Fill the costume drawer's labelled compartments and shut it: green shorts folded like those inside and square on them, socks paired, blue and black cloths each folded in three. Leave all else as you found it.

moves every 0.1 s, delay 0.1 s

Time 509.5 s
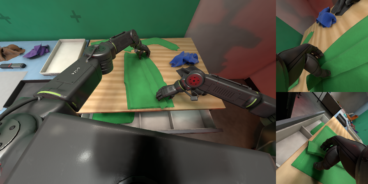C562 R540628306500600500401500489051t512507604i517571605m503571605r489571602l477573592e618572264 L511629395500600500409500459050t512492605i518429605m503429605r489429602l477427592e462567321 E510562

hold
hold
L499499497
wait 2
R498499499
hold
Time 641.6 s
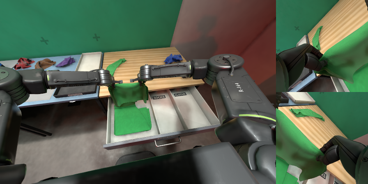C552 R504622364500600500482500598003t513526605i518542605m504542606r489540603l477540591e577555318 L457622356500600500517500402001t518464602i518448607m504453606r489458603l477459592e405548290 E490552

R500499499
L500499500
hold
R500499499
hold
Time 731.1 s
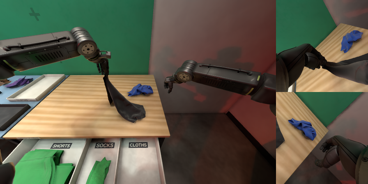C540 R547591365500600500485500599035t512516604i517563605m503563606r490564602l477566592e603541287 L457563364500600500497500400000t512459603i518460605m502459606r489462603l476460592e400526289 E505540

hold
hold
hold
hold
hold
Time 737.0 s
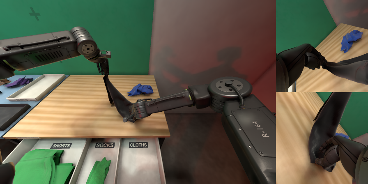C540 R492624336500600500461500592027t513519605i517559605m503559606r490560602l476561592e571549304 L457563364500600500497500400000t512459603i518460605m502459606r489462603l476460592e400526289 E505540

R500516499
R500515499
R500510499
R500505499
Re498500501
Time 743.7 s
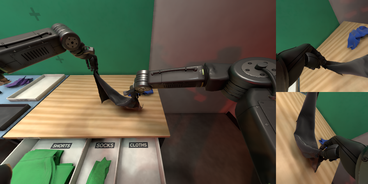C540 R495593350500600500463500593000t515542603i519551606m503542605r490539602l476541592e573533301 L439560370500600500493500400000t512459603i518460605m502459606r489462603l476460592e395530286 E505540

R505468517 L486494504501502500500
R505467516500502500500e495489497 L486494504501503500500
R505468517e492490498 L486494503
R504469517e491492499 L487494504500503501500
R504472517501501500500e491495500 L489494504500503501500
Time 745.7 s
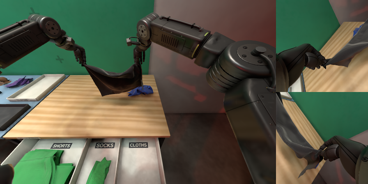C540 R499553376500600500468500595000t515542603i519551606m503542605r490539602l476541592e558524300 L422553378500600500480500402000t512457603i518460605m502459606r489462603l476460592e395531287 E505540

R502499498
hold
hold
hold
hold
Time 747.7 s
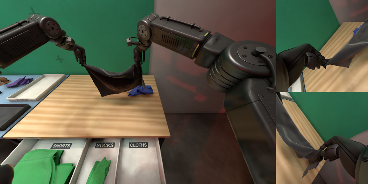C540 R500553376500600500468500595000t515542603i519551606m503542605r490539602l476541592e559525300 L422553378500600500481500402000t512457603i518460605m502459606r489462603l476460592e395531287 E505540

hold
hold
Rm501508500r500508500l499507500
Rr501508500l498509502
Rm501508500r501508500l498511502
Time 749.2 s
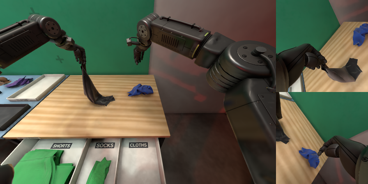C540 R500553376500600500468500595000t511565590i517537601m503568606r490568602l477570591e559524300 L422553378500600500481500402000t512457603i518460605m502459606r489462603l476460592e395531287 E505540

hold
hold
hold
hold
hold
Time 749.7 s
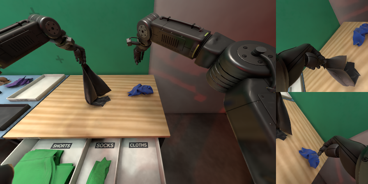C540 R500553376500600500468500595000t511565590i517537601m503568606r490568602l477570592e559524300 L422553378500600500481500402000t512457603i518460605m502459606r489462603l476460592e395531287 E505540

hold
hold
hold
hold
hold
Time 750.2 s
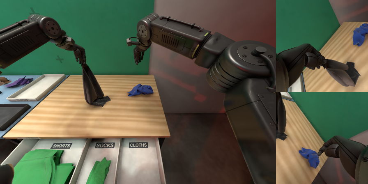C540 R500553376500600500468500595000t511565590i517537601m503568606r490568602l477570592e559524300 L422553378500600500481500402000t512457603i518460605m502459606r489462603l476460592e395531287 E505540

hold
hold
hold
hold
hold
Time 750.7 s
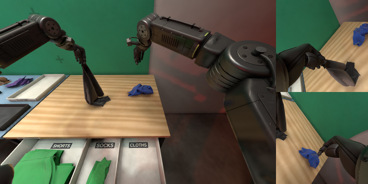C540 R500553376500600500468500595000t511565590i517537601m503568606r490568602l477570592e559524300 L422553378500600500481500402000t512457603i518460605m502459606r489462603l476460592e395531287 E505540

hold
hold
hold
hold
hold
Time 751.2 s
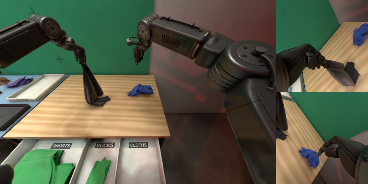C540 R500553376500600500468500595000t511565590i517537601m503568606r490568602l477570592e559524300 L422553378500600500480500402000t512457603i518460605m502459606r489462603l476460592e395531287 E505540

hold
hold
hold
hold
hold
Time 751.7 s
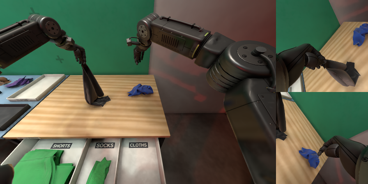C540 R500553376500600500468500595000t511565590i517537601m503568606r490568602l477570592e559524300 L422553378500600500481500402000t512457603i518460605m502459606r489462603l476460592e395531287 E505540

hold
hold
hold
hold
hold
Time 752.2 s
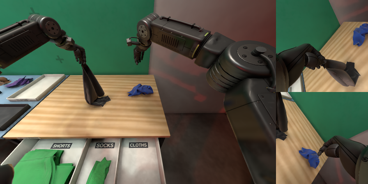C540 R500553376500600500468500595000t511565590i517537601m503568606r490568602l477570592e559524300 L422553378500600500480500402000t512457603i518460605m502459606r489462603l476460592e395531287 E505540

hold
hold
hold
hold
hold
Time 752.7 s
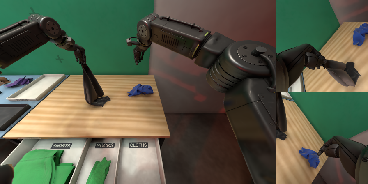C540 R500553376500600500468500595000t511565590i517537601m503568606r490568602l477570592e559524300 L422553378500600500481500402000t512457603i518460605m502459606r489462603l476460592e395531287 E505540

hold
hold
hold
hold
hold
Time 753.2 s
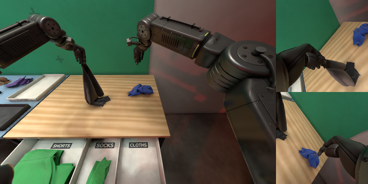C540 R500553376500600500468500595000t511565590i517537601m503568606r490568602l477570592e559524300 L422553378500600500480500402000t512457603i518460605m502459606r489462603l476460592e395531287 E505540

hold
R503500498t507509492i499492496m500498500r500498501l500497500 L502500498
R510505495500501501500t503482508i501518505m500488499r500490500l500488500 L508504496
R518511491500502501500t498460514i502518505m500492500r500492500l500492500 L514510495e500500500
R524514489500502500500t499462513i502518504e529500495 L518514494
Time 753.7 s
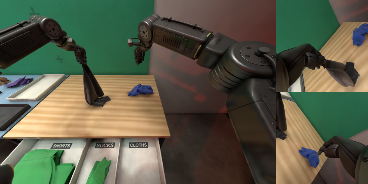C540 R501554375500600500468500595000t511562591i518540602m503564606r490564603l477565592e560525300 L423554377500600500481500402000t512457603i518460605m502459606r489462603l476460592e395531286 E505540

R527515488500502500500t500469509i502513502 L519514493
R526515488499502500500t502483503i500506501 L519515493
R525515488499502500500i499502500 L518515493
R525515489500502500500 L519515494
R526515489500503500500 L519515494
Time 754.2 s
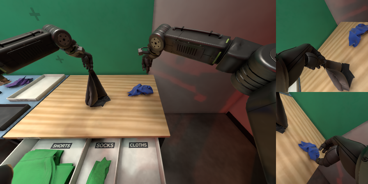C540 R512562371500600500472500596027t512520605i519559606m503559606r490560602l477561592e574525297 L431561375500600500481500402000t512457603i518460605m502459606r489462603l476460592e394532286 E505540

R526515489t501500500i499500500 L519515493
R526515489500502500500 L519515493
R525515489500502500500e522504491 L519515493
R525515489499502500500 L519515494
R523515488499502500500 L521517493
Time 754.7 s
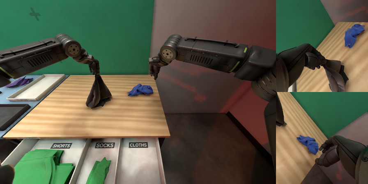C540 R524569366500600501475499597027t513519605i518559606m503559606r490560602l477561592e586527293 L440569373500600500481500402000t512457603i518460605m502459606r489462603l476460592e394534287 E505540

R522515488500502500500 L523519491e505499505
R520515489500502500500 L526520490e506499506
R520515489500502500500 L526520490
R520515488500502500500 L526521490
R520515488500502500500 L525521490
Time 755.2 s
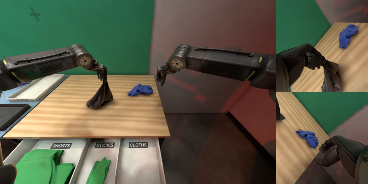C540 R532575362500600500478499598027t513520605i518559606m503559606r490560602l477561592e595530289 L449577370500600500481500402000t512457603i518460605m502459606r489462603l476460592e396534289 E505540

R519515488499502500500 L526520490
R519515489499502500500 L526520490
R519515489500502500500 L525520490
R520515489500502500500e514505489 L525521490
R520515488500502500500 L525521491
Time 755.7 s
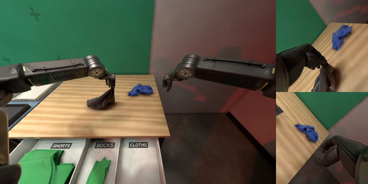C540 R542583357500600500482500598027t513520605i518559606m503559606r490560602l477561592e603533284 L462588365500600500481500402000t512457603i518460605m502459606r489462603l476460592e399536293 E505540

R519515488500502499500 L525521490
R519515488500502500500 L525521490e514503512
R519515489500502500500 L525520490e516503513
R516513490500502500500 L525521491e517504513
R512512492500502500500 L525521491
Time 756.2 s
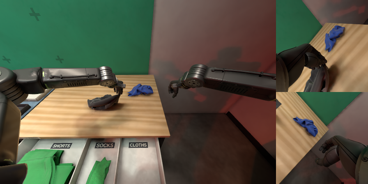C540 R551590352500600501485499599027t513520605i518559606m503559606r490560602l477561592e610537278 L473598362500600500480500402000t512457603i518460605m502459606r489462603l476460592e405538298 E505540

R509511493499502500500 L525522490
R509511493499502500500 L525522490
R509511493500502500500 L525521490
R510511493 L525521490
R510511493500502500500 L525521490
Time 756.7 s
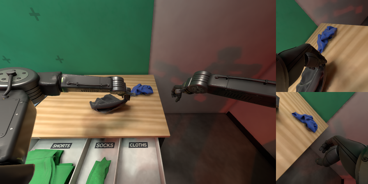C540 R555595350500600500488500599027t513520605i518559606m503559606r490560602l477561592e614539275 L484607358500600500480500402000t512457603i518460605m502459606r489462603l476460592e413542304 E505540

R509511492500502499500 L525522491
R509511493500502499500 L524522491e522512511
R509511493500502500500 L524522491e522511510
R509511493500502500500 L524521490e525512510
R509511492500502500500 L525522490e525512509
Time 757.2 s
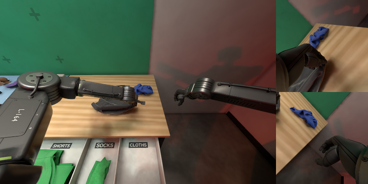C540 R560601347500600500491500600027t513520605i518559606m503559606r490560602l477561592e616542272 L496618354500600500480500402000t512457603i518460605m502459606r489462603l476460592e422547309 E505540

R509511493500502500500 L525521490e524516508
R508510493500502500500 L523520491e524516507
R505506495 L516513494e515511504
Le508506502
hold
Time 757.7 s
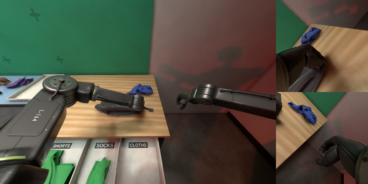C540 R563606344500600500493500600027t513520605i518559606m503559606r490560602l477561592e618545269 L506627351499600500480500402000t512457603i518460605m502459606r489462603l476460592e432553313 E505540

R499499499
hold
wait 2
R499499500 L498500499
R498499500
R498499500
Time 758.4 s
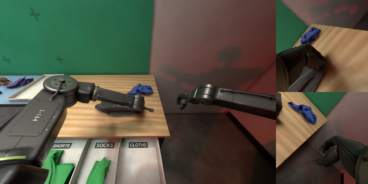C540 R564606344500600500494500600027t513520605i518559606m503559606r490560602l477561592e619545269 L506627351500600500480500402000t512457603i518460605m502459606r489462603l476460592e432553313 E505540

hold
hold
L499503499t507469478m503513493
L499507499t505480487i498512494m502506496r499495500l499496500
L499507499t502504499i500494501m501492499r499487501l498487501
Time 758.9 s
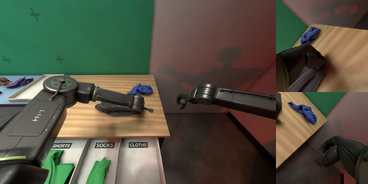C540 R563606344500600500494500600027t513520605i518559606m503559606r490560602l477561592e619545269 L506627351500600500480500402000t512457603i518460605m502459606r489461603l476460592e432554313 E505540

Lt501521502i500482501m500481501r500481500l499480501
Lt500527503i499484500m501485500r500487500l501482500
Lt500524502m502486499r501493499l502490499
Lt500510500m501495499r501494499l502496499
Lt500502500m500498500
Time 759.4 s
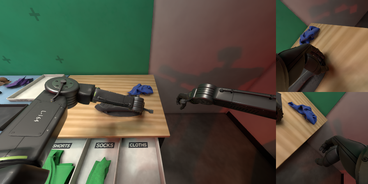C540 R563606344500600500493500600027t513520605i518559606m503559606r490560602l477561592e619545269 L506629351500600500480500402029t513482605i518441606m503440605r489443602l476439592e432555313 E505540

Lt500499500r500497500
hold
Lt500499500
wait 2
R497499499 L500489500
R494499499 L500478500e497486499
R492499499 L499470499e498481499
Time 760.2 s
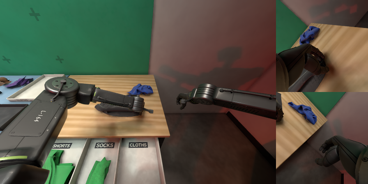C540 R563606344500600500494500600027t513520605i518559606m503559606r490560602l477561592e618545269 L506628351500600500480500402029t513482605i518440606m503440605r489439602l477438592e432554313 E505540

R491499500 L497470500e496482498
R488500501500501500500 L486476508e488486496
R484502501500502500500 L475483517e481491494
R481502502500503500500 L467487523e475493492
R480502502500503500500 L464488525e477495492
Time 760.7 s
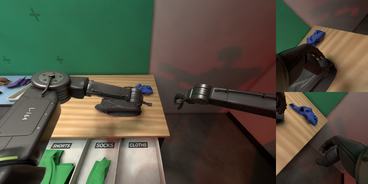C540 R560606345500600500494500600027t513520605i518559606m503559606r490560602l477561592e616545273 L503618353500600500480500402029t513482605i518440606m503440605r489439602l477438592e428547311 E505540

R480501503500503500500 L464489525e477494491
R480502502500503500500 L464489525
R480502502 L465488525
R481502502500502500500 L465488525
R481502503501503500500e486498515 L465488525
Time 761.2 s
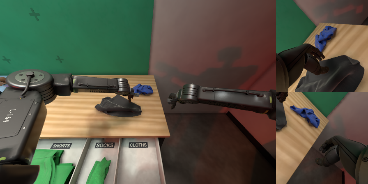C540 R550607346500600500499500600027t513520605i518559606m503559606r490560602l477561592e611544280 L486612365500600500480500402029t513482605i518440606m503440605r489439602l477438592e418545307 E505540

R480502503501503500500 L464490524
R478504503 L463495523
R475506503 L461501522
R473507503 L460505521e490505495
R472508503500500500500 L459506520
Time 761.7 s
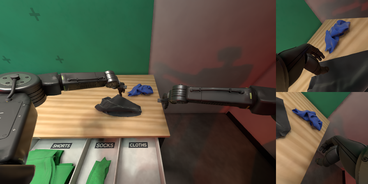C540 R542609348500600500502500600027t513520605i518559606m503559606r490560602l477561592e604544287 L472609375500600500480500402029t513482605i518440606m503440605r489439602l477438592e411546304 E505540

R473508503 L460506520
R473508503e476503517 L460506520
R473508503 L460506521
R474507503 L462505519
R483505501 L474503513
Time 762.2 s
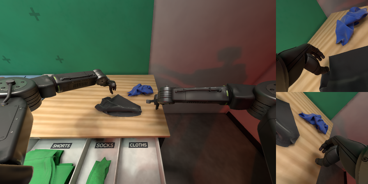C540 R528613350500600500502500600027t513520605i518559606m503559606r490560602l477561592e593546295 L451612386500600500480500402029t513482605i518440606m503440605r489439602l477438592e407549302 E505540

L488501505
hold
R501499499
hold
L501499499
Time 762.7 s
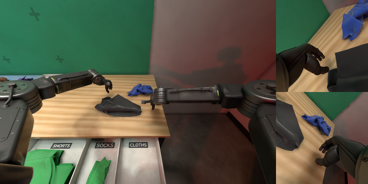C540 R524614350500600500502500600027t513520605i518559606m503559606r490560602l477561592e590547297 L444613390500600500480500402029t513482605i518440606m503440605r489439602l477438592e406551301 E505540

hold
L502499499
hold
L502499499
hold
hold
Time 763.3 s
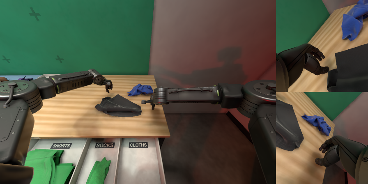C540 R524614350500600500502500600027t513520605i518559606m503559606r490560602l477561592e590547297 L445613390500600500480500402029t513482605i518440606m503440605r489439602l477438592e407551301 E505540

hold
R492501500500506500500t500497500i500503500m500502500r500503500l500503500 L507503500500497500500
R483503502500512500500 L514508501500493500500
R476504504500516500500t500498500e464500516 L518512502500490500500
R475505504500517500500e458493515 L519513503500490500500e519501511
R475504504500518500500e454490514 L518513503500490500500
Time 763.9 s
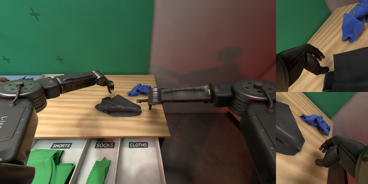C540 R520615351500600500511500599031t512517605i518562606m503561606r490562602l477564592e583548300 L448615390500600500486500401029t513482605i518440606m503440605r489439602l477438592e410551304 E505540

R476504504501518500500e455491511 L519512502500490500500
R475504504501517500500e454493509 L519513502500489500500
R477505503501516500500e457495506 L518513502501490500500
R484508502500512500500e468501504 L513512501501493500500
R491512500500508500500e479508503 L507511500
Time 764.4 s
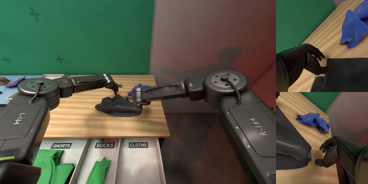C540 R507618353500600500540500591032t512517605i518562606m503561606r490562602l477564592e563544305 L457622392500600500504500400029t513482605i518440606m503440605r489439602l477438592e419553308 E505540

R497514499500504500500e490510502 L503510499
R498516499500503500500 L502510498
R499516500500503500500 L502509498
R499517499500503500500 L502510499
R499516499501503500500 L502510499
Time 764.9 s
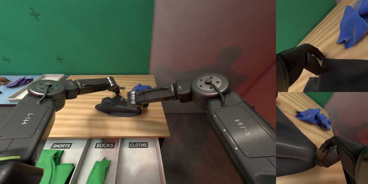C540 R504625354500600500549500587032t512517605i518562606m503561606r490562602l477564592e556548306 L459627392500600500507500400029t513482605i518440606m503440605r489439602l477438592e422556309 E505540

R499515499501503500500 L501509499
R500509500 L501506498
R500504499
hold
Li500500499
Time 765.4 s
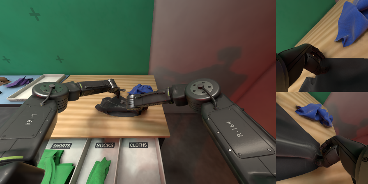C540 R504630354500600500552500586032t512517605i518562606m503561606r490562602l477564592e554552306 L459631393500600500507500400029t513482605i518440606m503440605r489439602l477438592e423558310 E505540

hold
Ri500499499
hold
hold
R502500500 Lm501500500
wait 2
R501499499
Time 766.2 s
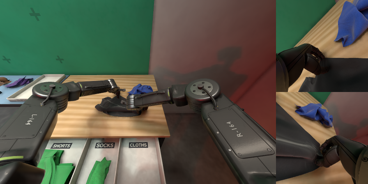C540 R504631354500600500552500586032t512517605i518561605m503561606r490562602l477564592e554552306 L459631393500600500507500400028t513481605i518440605m504440605r489439602l477438592e423558310 E505540

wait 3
Rt500505500i500496501m500494500r500495500l500495500 Lt500495500i500503500m499504500r500505500l500504500
hold
Rt500505500i500496500m500494499r500495500l500495500 Lt500495500i500503500m500505500r500505500l500504500
Rt500505500i500493500m500494500r500495500l500495500 Lt500495500i500503501m500505501r500505500l500505500
Rt500504500m500494500r500495500l500495500 Lt500495500i500503501r500505500l500505500
Rt500504500i500494500m500495500r500495500l500495500 Lt500495500i500504500m500505500r500505500l500506500
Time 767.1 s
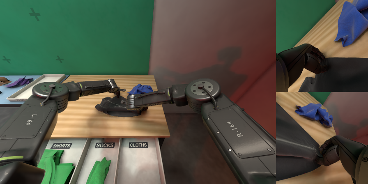C540 R504630354500600500552499586021t513522605i518557606m503555605r490557602l477559592e554552306 L459631393500600500507500400021t512478605i518443605m503445605r489445602l477442592e423558310 E505540

Rt500505500i500493500m500494500r500495500l500495500 Lt500494500i500506500m500506500r500505500l500506500
Rt500505500i500493500m500494500r500495500l500495500 Lt500494500i500506500m500506500r500505500l500506500
Rt500505500i500493500m500494500r500495500l500494500 Lt500494500i500506500m500505500r500505500l500506500
Rt500505500i500492499m500494500r500495500l500494500 Lt500493500i500506500m500506500r500505500l500506500
Rt500505500i500492498m500494500r500495500l501494500 Lt500493500i500506500m500505500r500506500l500506499
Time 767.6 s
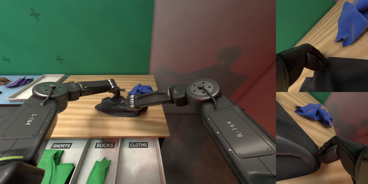C540 R504630354500600500552499586003t513530605i518547606m503545606r490548602l476549592e554552306 L459631393500600500507500400006t513471605i518451606m503453605r489453602l477453592e423558310 E505540

Rt500505500m500495500r500495500l501494500 Lt500492499i500507499m500506500r500506500l500506499
Rt500507499i499495498r500494500l500494500 L500502499t500491499i500507498m500506500r500505500
Rt500511497i499494498m501495498r500494500 Lt501488496i500506498m500502499
Rt503526489i497485494m502491495 Lt503472488i498513494m501505496
Rt505538478i496478488m502487492 Lt506459476i497521489m501510494
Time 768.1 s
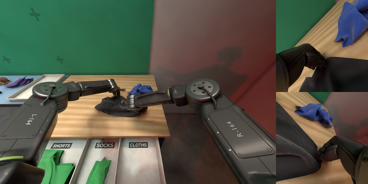C540 R504630354500600500552499586000t513531606i518543606m503541607r490540603l476540592e554552306 L459631393500600500507500400000t512465606i518458605m503461606r489461603l477460591e423558310 E505540

Rt506542473i495476486m501486491 Lt507459473i495523487m501511493
Lt506466476i495519489m501511494
Lt507469478i496520488
Ri496478487 Li496521488
hold
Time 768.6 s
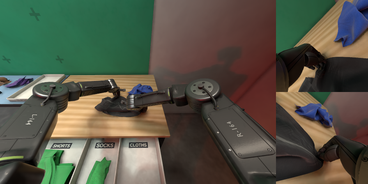C540 R504630354500600500552500586000t512535604i518540605m502541607r490538603l476540592e554552306 L459631393500600500507500400000t511450601i518461604m503463604r489462602l477460591e423558310 E505540

Lt508474481m501505497
Lm501506497
hold
hold
hold
Lt508473480
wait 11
R500494500500499500500 L500494498
R500488500500498500500 L500487498500501500500
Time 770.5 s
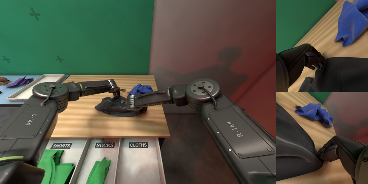C540 R504630354500600500552500586000t511535604i518540605m502541607r490538603l476540592e554552306 L459631393500600500507500400000t511448600i518461604m504466603r489462602l477460591e423558310 E505540

R501483500500497500500 L499482498
R501482500500497500500 L499480497
R501482501500497500500e503489499 L500480497500501500500
R501483501500497500500e502489499 L500481498
R501483501500496501500e504490499 L500481498
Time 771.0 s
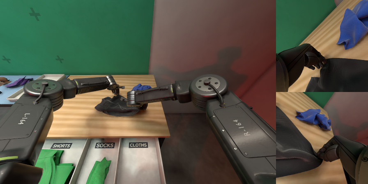C540 R504623355500600500548500588000t511535604i518540605m502541607r490538603l476540592e556548306 L459624392500600500505500400000t511448600i518461604m504466603r489462602l477460591e420555309 E505540

R501482501500496501500e506489498 L499481497
R500479503500495500500 L497478495500501500500t502514504i500497501m499492502r500496500l500497500
R500475506500493500500 L493474494500502500500t501516504i500496501l500496500
R499473508500491500500 L490472493m499492503e489485494
R499472509500491500500 L490472492500502500500t501507502i500501499m499493503
